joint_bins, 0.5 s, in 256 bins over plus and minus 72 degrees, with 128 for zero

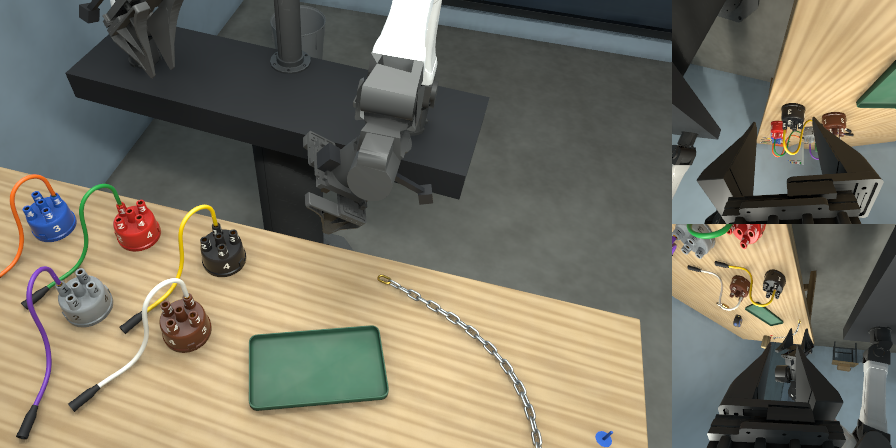R joints 40 -6 95 50 74 -29, 324 -45 279, 31 62 -72, -94 31 -13, 34. L joints -4 6 115 50 51 -65, 368 245 115, 16 -62 -77, 91 39 -14, 75. Camera 906 447 783, -60 -21 -78, -34 94 1

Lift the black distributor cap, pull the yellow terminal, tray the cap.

128 128 126 117 123 105 115 144 180 70 159 111 79 255
